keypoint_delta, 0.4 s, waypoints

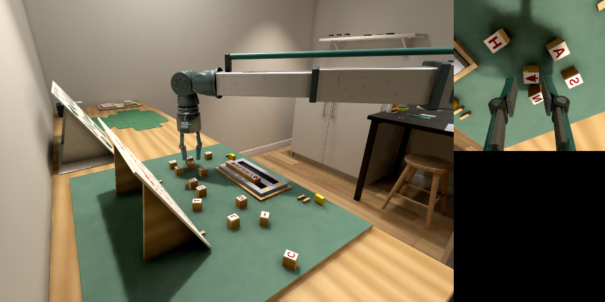R -118 307 721, 0 100 0, -100 0 -7, 32. Base. Camera 370, 0 38 93, 100 1 0

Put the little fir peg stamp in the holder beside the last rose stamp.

R497518501500500501500500501 B500500500
